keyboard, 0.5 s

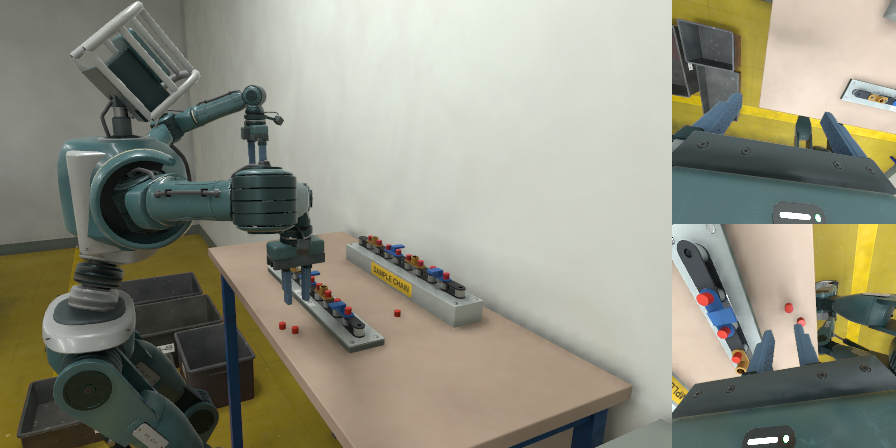R -82 393 935, 0 100 1, -89 0 -47, 29. L -251 187 1527, 0 100 0, 42 0 -91, 110. Base. Camera 1316, 0 25 97, 100 0 0

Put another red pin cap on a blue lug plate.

R> a2 f23 s13 q1
